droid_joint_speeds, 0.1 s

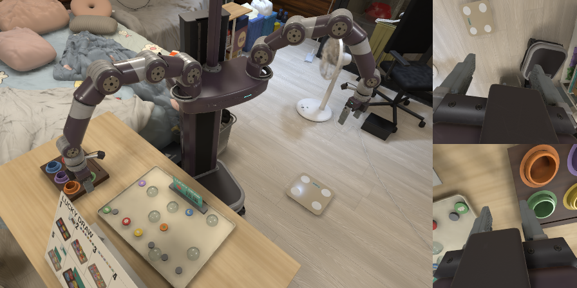R joints 79 68 3 76 0 33 -3, 156 -667 79, 0 -1 -100, -97 -26 0, 48. L joints 43 43 14 83 0 40 -43, 398 502 193, 0 0 -100, 0 -100 0, 94. Torso joints 808. Base. Camera 933 -576 1023, -58 37 -73, 48 87 7

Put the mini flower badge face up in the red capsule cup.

[-0.44, -0.25, 0.19, 0.38, -0.08, -0.36, 0.03, 0.48, 0.00, 0.00, 0.00, 0.00, 0.00, 0.00, 0.00, 0.00, 0.000, 0.000, 0.000, 0.00]
